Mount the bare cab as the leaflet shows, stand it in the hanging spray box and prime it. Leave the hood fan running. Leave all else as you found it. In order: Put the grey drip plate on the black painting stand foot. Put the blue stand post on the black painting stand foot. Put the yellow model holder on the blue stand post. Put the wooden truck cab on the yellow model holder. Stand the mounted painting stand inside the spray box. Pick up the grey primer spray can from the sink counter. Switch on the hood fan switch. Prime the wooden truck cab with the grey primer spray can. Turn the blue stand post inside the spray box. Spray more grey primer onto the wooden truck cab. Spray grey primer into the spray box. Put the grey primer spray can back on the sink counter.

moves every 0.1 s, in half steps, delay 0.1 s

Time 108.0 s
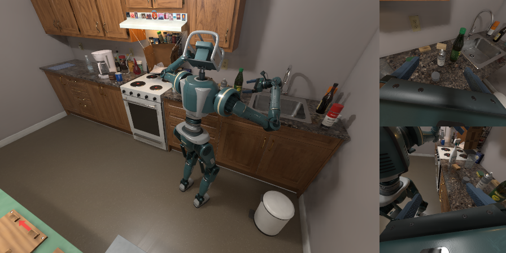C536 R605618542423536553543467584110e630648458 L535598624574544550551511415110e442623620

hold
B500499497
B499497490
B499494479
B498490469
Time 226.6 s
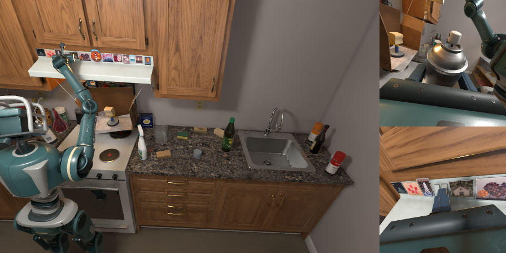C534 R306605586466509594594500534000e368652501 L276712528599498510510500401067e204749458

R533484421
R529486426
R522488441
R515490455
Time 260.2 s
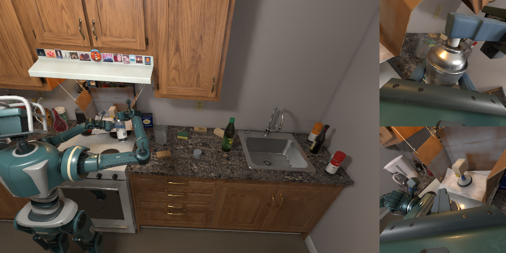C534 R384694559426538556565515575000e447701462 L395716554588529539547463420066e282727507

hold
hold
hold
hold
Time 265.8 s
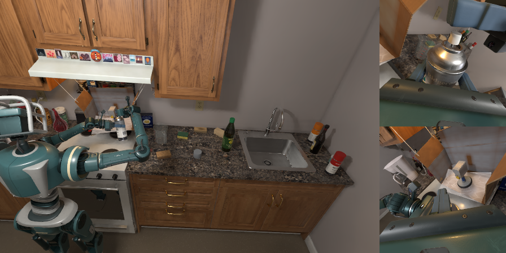C534 R383690561427540555564516575000e446699466 L395714555588528539547463420066e282726507

hold
hold
R512488489
R524478479500500500510 L496498498
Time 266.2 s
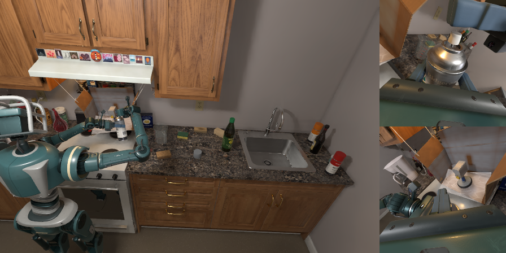C534 R383690561427541555564516575000e446699466 L395714555588528539547463420066e282726507

R531470467500500500506 L478496496503500501500
R525472459503498501530 L453496491506502501500
R493490458509496503500 L422494488507502503500
R457510459516492506540 L401494483507502503500
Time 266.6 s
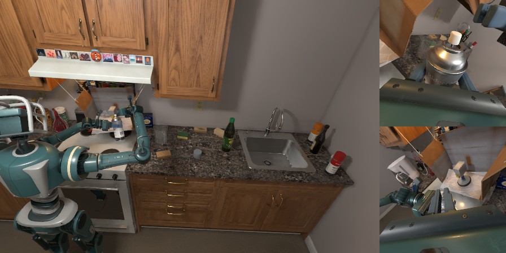C534 R388684554426539555564515576013e448698460 L388714554588528539547466419066e277728508

R436524459520490508540 L393494482509504503500
R428528459521490510540 L393494482509504503500
R424532460520490508540 L393494482508504504500
R427530461520490508540 L390492481508504504500
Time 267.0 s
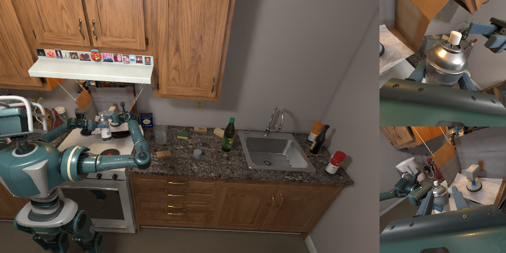C534 R375690545421527555558507581049e450698451 L366712550588528539546472416066e258733508

R438524467516490506540 L390492481509504503500e393496482
R457518476511494505537 L393494482511504505500e393492474
R477508487507496503500 L394494483511504505500e397490467
L393494482509504503500e397486457
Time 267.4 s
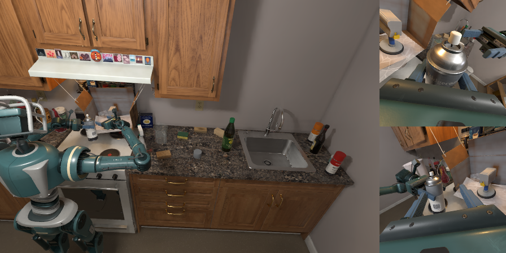C534 R363694539417518553554500584085e450698448 L343711546588528539545480413066e235733504

L393494482509502503500
L391492483508502504500
L394494483508504504500
L394494483511504505500
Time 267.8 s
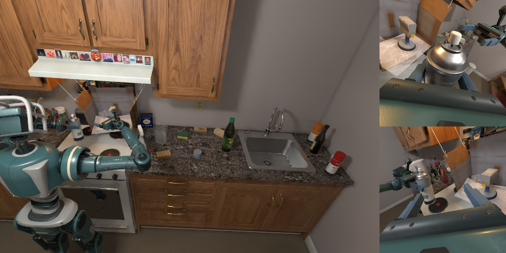C534 R363694539417517552553500585100e450698448 L319710542588528539544486411066e214730493

L391494483511504505500
L391492483509504503500
L392492484509502503500
L395494485509502503500
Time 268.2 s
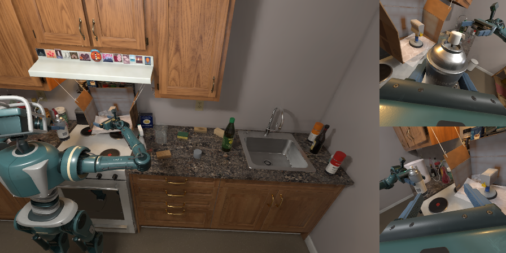C534 R363694539417517552553500585100e450698448 L297709538588527539542494409066e196724476

L413494487507502503500
L437494493506502501500
L466496497504502502500
hold
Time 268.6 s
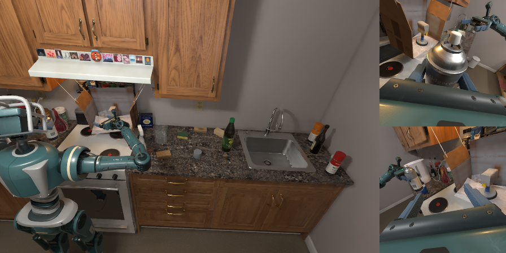C534 R363694539417517552553500585100e450698448 L280708536588527539540500408066e186717459

L498498501
hold
hold
hold
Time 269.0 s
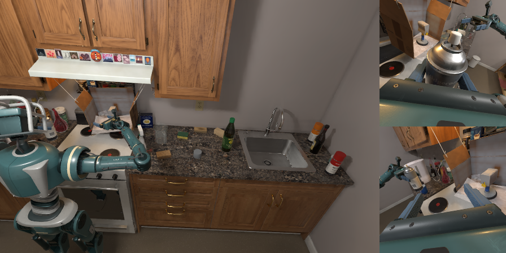C534 R363694539417517552553500585100e450698448 L280708536588527539540500408066e186717459

hold
hold
hold
hold
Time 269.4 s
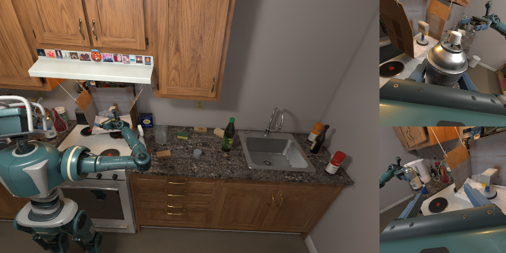C534 R363694539417517552553500585100e450698448 L280708536588527539540500408066e186717459

hold
hold
hold
hold
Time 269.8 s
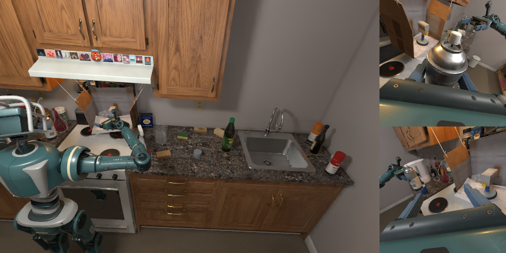C534 R363694539417517552553500585100e450698448 L280708536588527539540500408066e186717459

hold
hold
hold
hold
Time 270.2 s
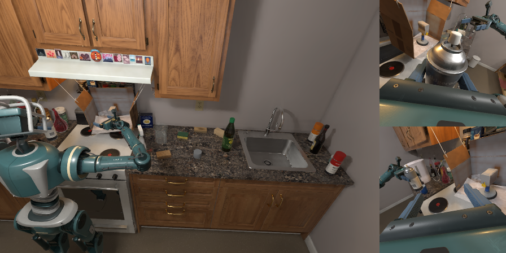C534 R363694539417517552553500585100e450698448 L280708536588527539540500408066e186717459

hold
hold
hold
hold
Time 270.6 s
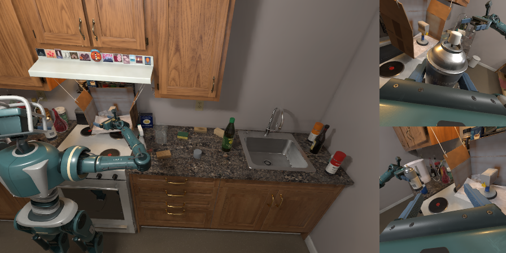C534 R363694539417517552553500585100e450698448 L280708536588527539540500408066e186717459

hold
hold
hold
hold
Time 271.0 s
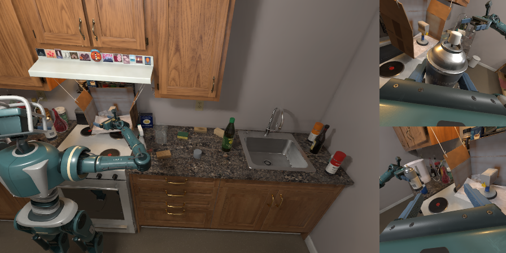C534 R363694539417517552553500585100e450698448 L280708536588527539540500408066e186717459

hold
hold
hold
hold
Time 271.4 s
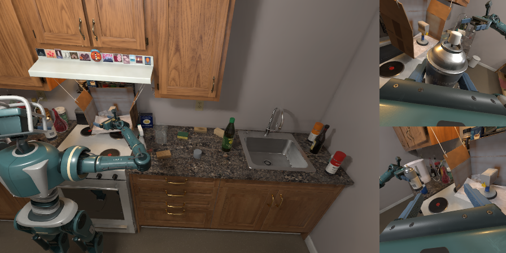C534 R363694539417517552553500585100e450698448 L280708536588527539540500408066e186717459

hold
hold
hold
hold
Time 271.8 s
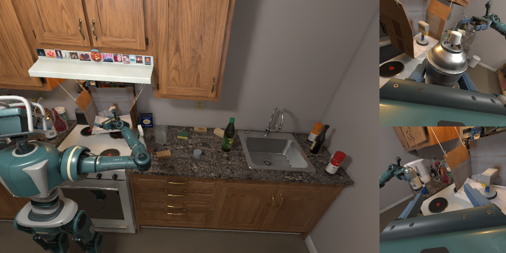C534 R363694539417517552553500585100e450698448 L280708536588527539540500408066e186717459

hold
hold
hold
hold
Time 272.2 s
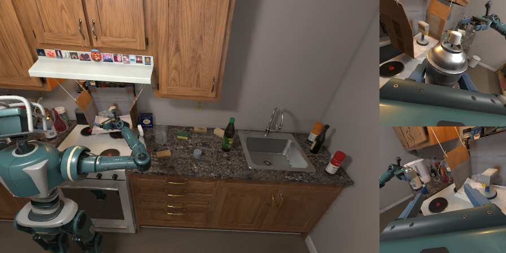C534 R363694539417517552553500585100e450698448 L280708536588527539540500408066e186717459

hold
hold
hold
hold
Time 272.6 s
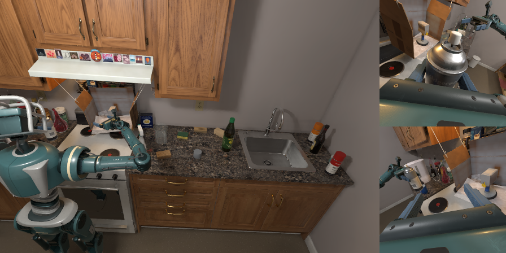C534 R363694539417517552553500585100e450698448 L280708536588527539540500408066e186717459

hold
hold
hold
hold
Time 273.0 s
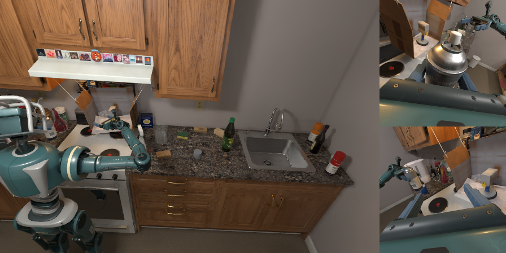C534 R363694539417517552553500585100e450698448 L280708536588527539540500408066e186717459

hold
hold
hold
hold
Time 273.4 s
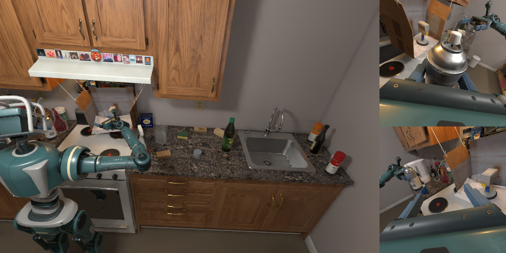C534 R363694539417517552553500585100e450698448 L280708536588527539540500408066e186717459

hold
hold
hold
hold
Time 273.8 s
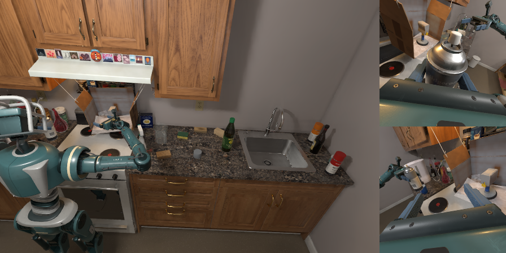C534 R363694539417517552553500585100e450698448 L280708536588527539540500408066e186717459

hold
hold
hold
hold
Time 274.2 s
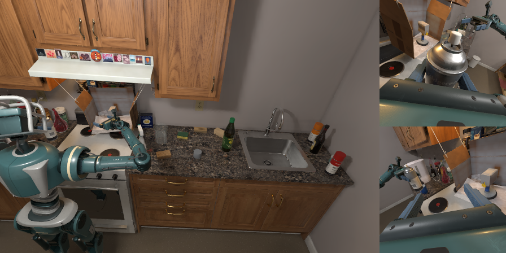C534 R363694539417517552553500585100e450698448 L280708536588527539540500408066e186717459

hold
hold
hold
hold
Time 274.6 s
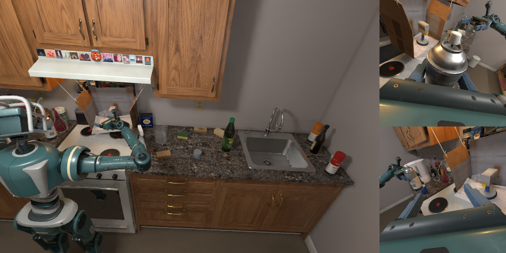C534 R363694539417517552553500585100e450698448 L280708536588527539540500408066e186717459

hold
hold
hold
hold
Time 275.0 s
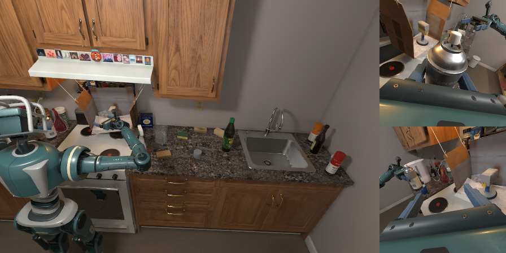C534 R363694539417517552553500585100e450698448 L280708536588527539540500408066e186717459

hold
hold
hold
hold
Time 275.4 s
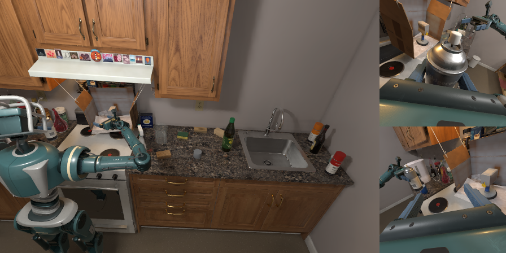C534 R363694539417517552553500585100e450698448 L280708536588527539540500408066e186717459

hold
hold
hold
hold
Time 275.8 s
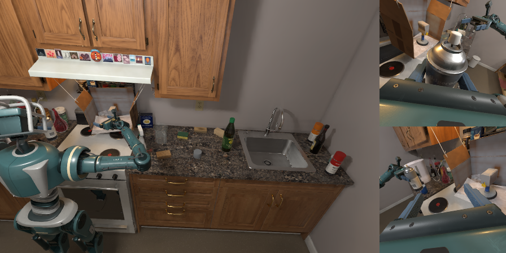C534 R363694539417517552553500585100e450698448 L280708536588527539540500408066e186717459

hold
hold
hold
hold
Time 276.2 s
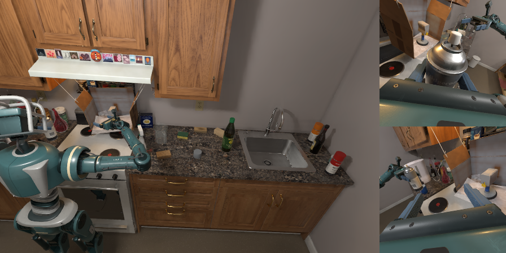C534 R363694539417517552553500585100e450698448 L280708536588527539540500408066e186717459

hold
hold
hold
hold
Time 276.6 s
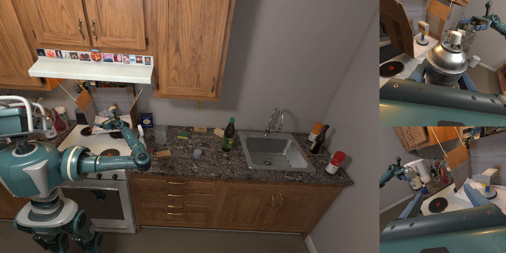C534 R363694539417517552553500585100e450698448 L280708536588527539540500408066e186717459

hold
hold
hold
hold
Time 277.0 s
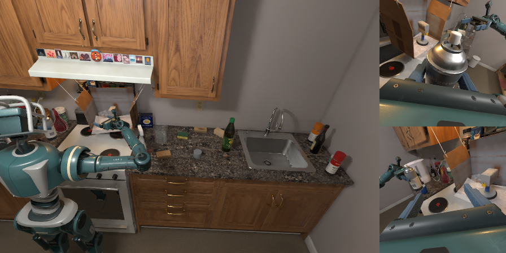C534 R363694539417517552553500585100e450698448 L280708536588527539540500408066e186717459

hold
hold
hold
hold
